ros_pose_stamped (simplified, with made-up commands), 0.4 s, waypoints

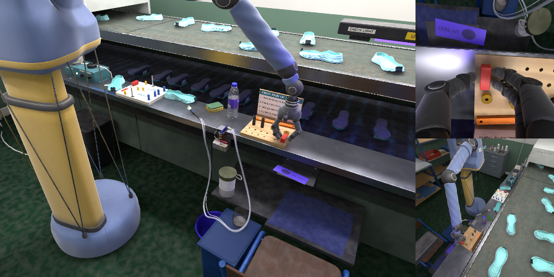R 243 -1108 796, 1 1 -100, 24 97 1, 33, tips 0 -29 176, 15 27 178, -15 27 178. Base. Camera -1011 -1080 1562, 80 24 -55, 30 -96 1
pose: {position: {x: 0.2429, y: -1.1078, z: 0.7958}, orientation: {x: 0.123, y: 0.992, z: 0.004, w: 0.002}}
gripper: {position: 0.0334}
thumb: {thumb_x: 0.0000, thumb_y: -0.0288, thumb_z: 0.1762}
index: {index_x: 0.0152, index_y: 0.0268, index_z: 0.1781}
middle: {middle_x: -0.0152, middle_y: 0.0273, middle_z: 0.1776}
base: {forward: 0.0000, left: 0.0000, turn_left: 0.000}

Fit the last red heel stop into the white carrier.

pose: {position: {x: 0.2432, y: -1.1078, z: 0.7955}, orientation: {x: 0.120, y: 0.993, z: 0.005, w: 0.001}}
gripper: {position: 0.0250}
thumb: {thumb_x: 0.0000, thumb_y: -0.0254, thumb_z: 0.1762}
index: {index_x: 0.0152, index_y: 0.0223, index_z: 0.1781}
middle: {middle_x: -0.0152, middle_y: 0.0238, middle_z: 0.1776}
base: {forward: 0.0000, left: -0.0001, turn_left: -0.001}
